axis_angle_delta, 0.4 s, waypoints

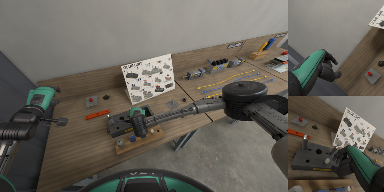R 382 50 130, 8 13 -99, 100 -1 8, 15, tips 16 32 124, 24 63 126, 6 61 125, -10 43 56, -22 42 51. L 431 393 292, 65 27 -71, -75 6 -66, 13, tips 15 -27 125, 15 -67 125, 6 -43 74, -10 -40 66, -21 -39 60. Base. Head -2 47. Camera 82 -2 657, 68 -2 -74, -3 -100 0

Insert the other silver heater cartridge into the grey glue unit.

right position: -3.0 -7.9 0.0; rotation: -0.35 -0.01 -0.94 7.8; gripper: 3.4; thumb: -0.1 -0.9 0.0; index: 0.0 0.8 0.0; middle: 0.1 1.0 0.0; ring: 0.0 -0.2 0.6; little: 0.0 -0.2 0.5
left position: -1.5 -0.7 -3.3; rotation: -0.07 0.91 -0.41 0.1; gripper: 1.4; thumb: 0.0 0.0 0.0; index: 0.0 0.0 0.0; middle: 0.0 0.0 0.0; little: 0.0 0.1 0.0
base: 0.0 0.0 0.0
